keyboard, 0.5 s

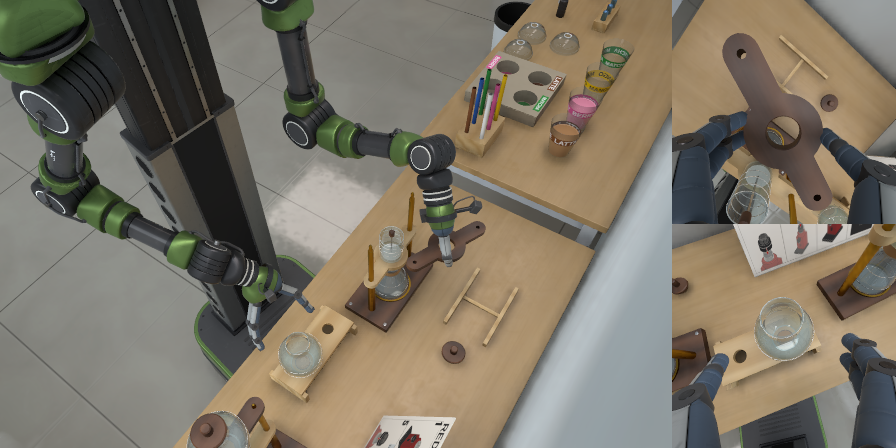R -190 1119 546, 35 82 -46, -79 0 -61, 124, tips 0 -71 146, 12 70 147, -12 70 147. L 185 1022 686, 20 98 0, -3 0 -100, 75, tips 0 46 145, 12 -46 146, -12 -46 146. Base. Camera 1286, -5 80 59, 100 6 0

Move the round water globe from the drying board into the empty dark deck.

L> a65 r59 w12 q18 x15
